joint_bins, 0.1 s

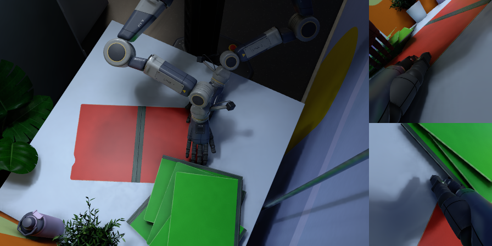R joints 52 65 -100 90 39 -70 69, 517 -240 764, -17 5 -98, 92 -34 -17, 30, tips 55 104 74, 27 144 96, 4 153 102, -18 144 98, -40 123 85. L joints 3 40 -97 77 -11 -36 69, 390 -200 703, 19 -27 -94, -63 70 -33, 30, tips 55 -104 74, 27 -143 97, 4 -154 101, -18 -145 97, -40 -123 85. Torso joints 529. Camera 889 -438 2089, -32 11 -94, 32 95 0

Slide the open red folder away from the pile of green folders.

128 128 128 128 128 128 128 78 128 128 128 128 128 128 128 128 128 128 128 128 128 128 128 128 128 128 128 128 128 128 40 128 128 128 128 128 128 128 128 128 128 128 128 128 128 128 128
